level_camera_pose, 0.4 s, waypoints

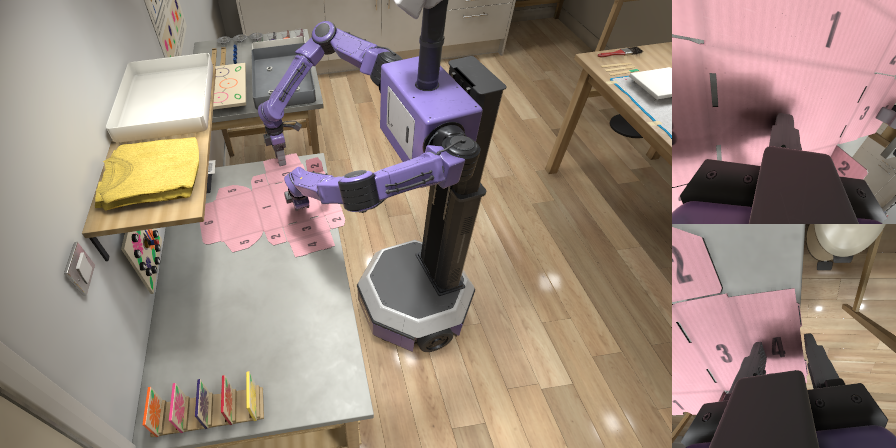R -285 1136 1383, 2 100 -8, -31 8 95, 52. L -200 1134 1122, -14 90 42, -28 -44 85, 0. Base. Camera 1150, -4 74 67, 100 6 0
R429784596502600492469508595052 L450784531486590542472456585000 B500500500

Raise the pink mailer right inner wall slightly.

R429783594503600492469509595052 L450786531487590541472456585000
